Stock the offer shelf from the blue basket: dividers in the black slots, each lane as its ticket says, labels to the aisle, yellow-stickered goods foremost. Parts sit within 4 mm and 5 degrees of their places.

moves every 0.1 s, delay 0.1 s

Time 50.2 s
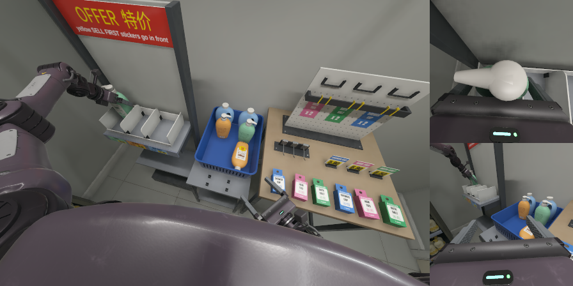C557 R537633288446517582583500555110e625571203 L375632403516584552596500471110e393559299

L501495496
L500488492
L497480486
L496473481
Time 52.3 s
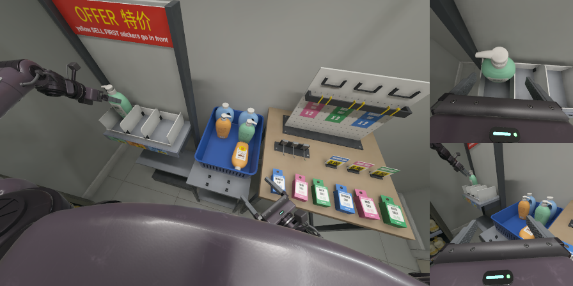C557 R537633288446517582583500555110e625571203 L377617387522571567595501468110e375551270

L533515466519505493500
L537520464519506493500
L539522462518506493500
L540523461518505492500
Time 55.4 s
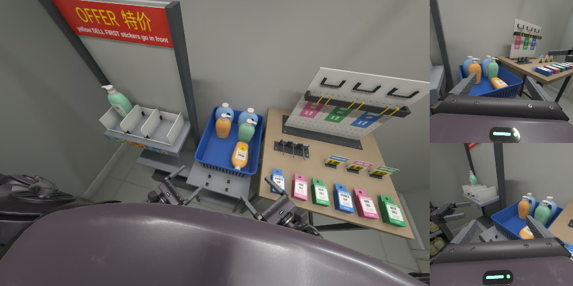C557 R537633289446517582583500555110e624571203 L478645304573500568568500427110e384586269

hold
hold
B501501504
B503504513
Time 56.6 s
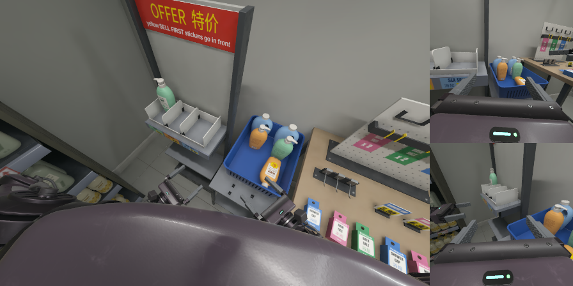C557 R537633289446517582583500555110e624571203 L477645304573500568568500427110e384586269

B516524575
B516524574
B515523571
B514521566
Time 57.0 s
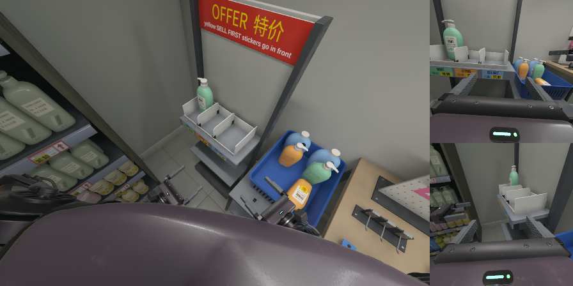C557 R537633288446517582583500555110e624571203 L477645304573500568568500427110e384586268

B513518558
B512516550
B510513542
B507510531
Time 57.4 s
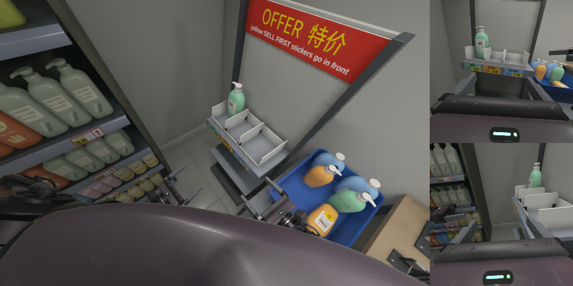C557 R537633288446518582583500555110e625571203 L478645304573500568568499427110e385586268

B504506520
L501499498
hold
hold
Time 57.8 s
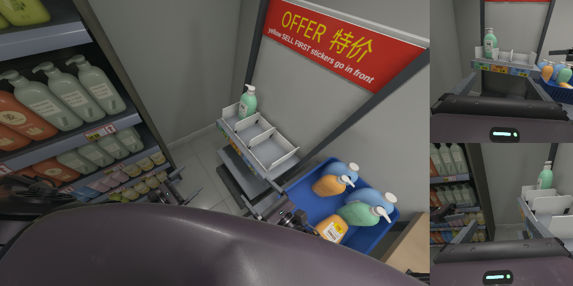C557 R537633288446517582583500555110e625571203 L478645304573500568568500427110e385586268

hold
hold
hold
hold
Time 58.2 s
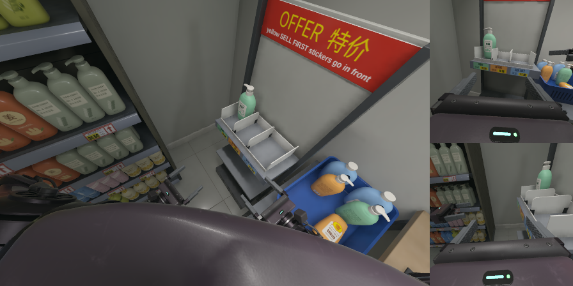C557 R537633289446517582583500555110e624571203 L478645304573500568568500427110e384586269

hold
B500500501
B495496510
B487489526
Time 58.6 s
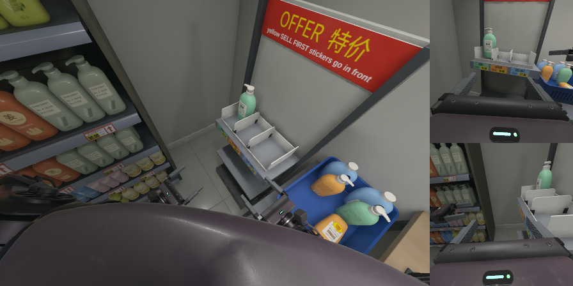C557 R537633288446518582583500555110e624571202 L478645303573500568568499427110e385586269

B478482543
B473478553
B473477554
B477481546
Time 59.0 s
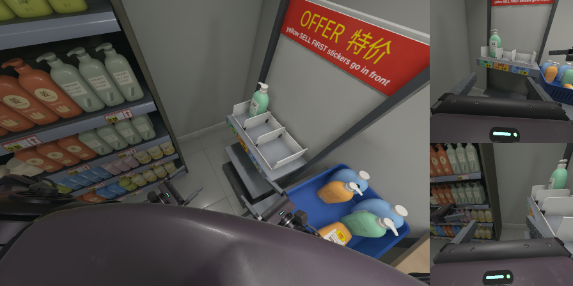C557 R537633288446517582583500555110e625571204 L478645304573500568568500427110e384586269

B485487530
B495495512
hold
hold
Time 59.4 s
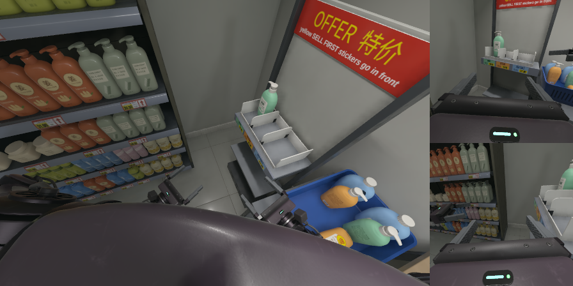C557 R536633289446517582583500555110e624571204 L477645304573500568568500427110e384586269

hold
hold
hold
hold
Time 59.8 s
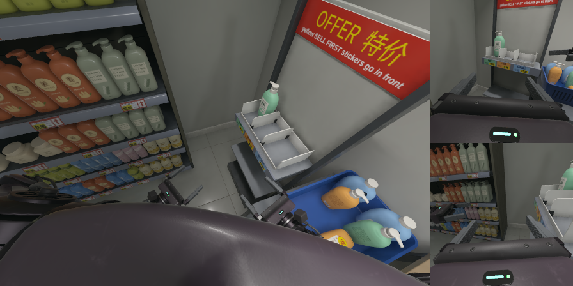C557 R537633289446517582583500555110e624571204 L477645304573500568568500427110e384586269

hold
hold
hold
L500499499
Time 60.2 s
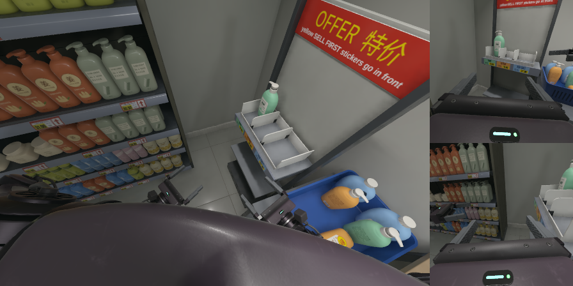C557 R537633289446517582583500555110e624571203 L478645304573500568568500427110e384586269

R500494498e500495500 L500494499e500495500
R500486499e500486500 L500486499e500486500
R500479499e500480500 L500479499e500479500
R500475499e501476501 L500475499e499476500
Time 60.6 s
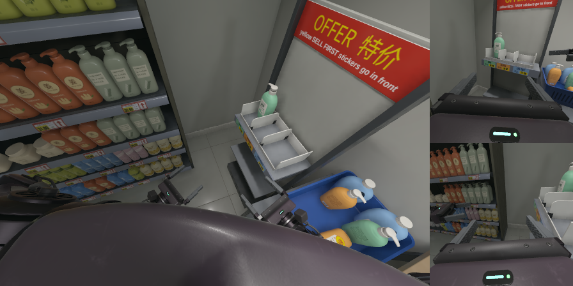C557 R537633288446517582583500555110e624571203 L478645304573500568568500427110e384586269

R500474499e501476501 L500474499e498476500
R500477499e501479501 L500477499e499478500
R499480499e500481500 L499481499e500481500
R500484500e498484499 L499484499e502483500
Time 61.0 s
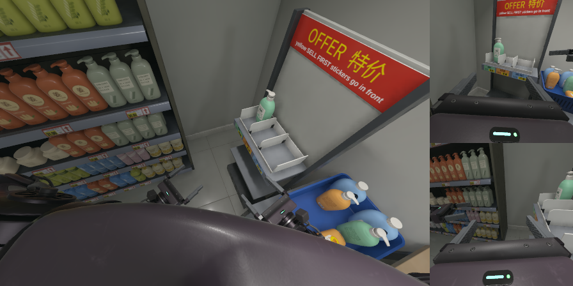C557 R537632288446518582583500555110e625571204 L477644304573500568568500427110e383586269

R500491499e498490498 L500491499e503489500
hold
hold
hold
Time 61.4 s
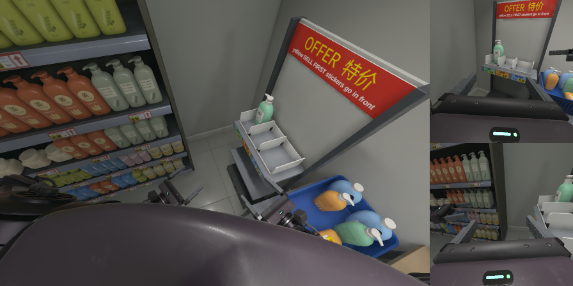C557 R537634288446517582583500555110e624571203 L478646304573500568568500427110e384586269

hold
R500499499499500500500
R502503497494499501500
R505509496487497502500
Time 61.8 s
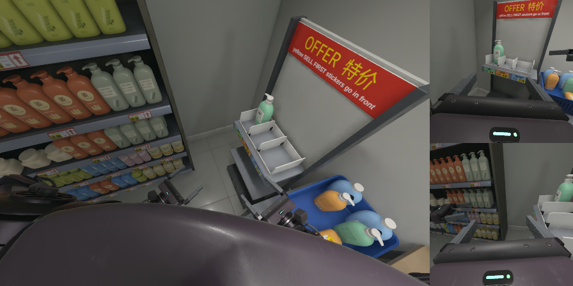C557 R537634288445521581583503556110e625570204 L478645304573500568568500427110e384586269

R509525498480496504500 L500499499
R515541500474496505460
R522551500470498505460
R527555499468500504460
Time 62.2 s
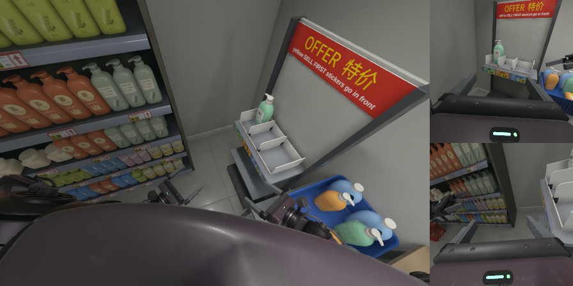C557 R544651288439544566579530553110e627566208 L478645304573500568568500427110e384586269

R530551498468503504500
R533545496468505503460
R536536493468507502461
R538527491468510501500
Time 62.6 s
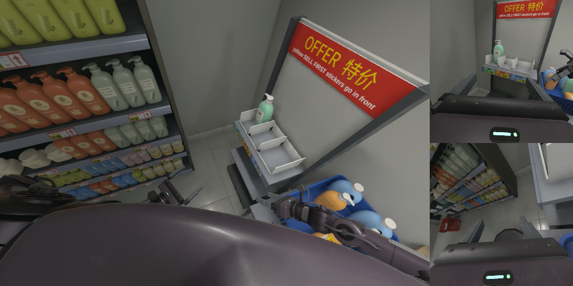C557 R559671287439567542579555526064e627570211 L477645304573500568568500427110e384586268

R540519488469512499500
R541512487470514498500
R543506487471516497500
R543502487472517496500
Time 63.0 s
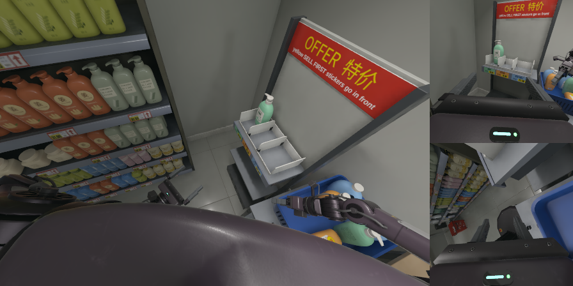C557 R577677282447583520581556481054e627569214 L477645304573500568568500427110e384586268

R544498488473519495500
R544495489475520493500
R544492491476521491500
R544491493478522491500
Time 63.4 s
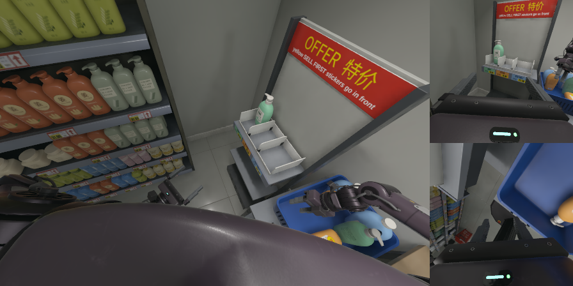C557 R597676277459591500572532439054e628568217 L477645304573500568568500427110e384586268

R544490496480524490500
R543489499481524488500
R542489502482524487500e498508519
R540489504483525487500e499504525
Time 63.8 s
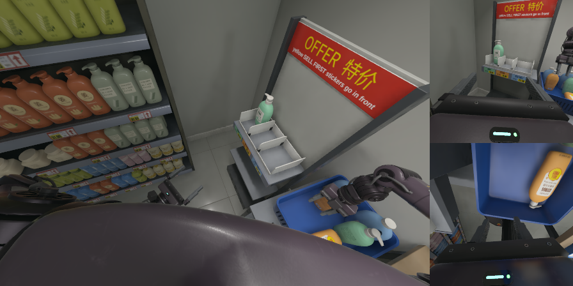C557 R617671277472595485545500411054e627571223 L477645304573500568568500427110e384586268

R535490507486523488500e499501526
R530492509489520488500e499496526
R529492509490520487500e500489529
R531492511491523486500e499486533
